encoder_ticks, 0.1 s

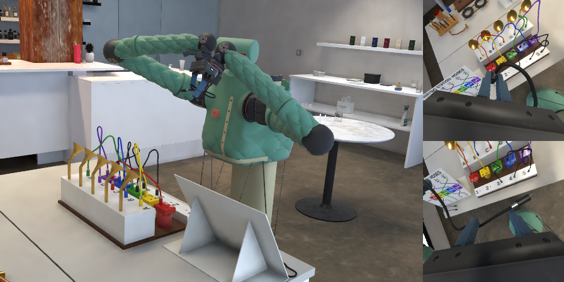R joints 114 16 -70 125 -78 96 -60, 446 140 507, 33 15 -93, -9 -98 -19, 66. L joints 84 63 -41 134 -93 103 -163, 579 288 509, 58 -12 -80, -63 -69 -35, 12. Torso joints 612. Base. Camera 1754 1642 780, -66 -71 -25, -74 67 6
3343,2227,1248,3470,1163,3145,1361,66,3005,2761,1580,3577,987,3222,198,12,612,0,0,2048

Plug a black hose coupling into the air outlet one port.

3340,2226,1241,3442,1208,3152,1429,66,3005,2761,1580,3577,987,3222,198,0,612,0,0,2048
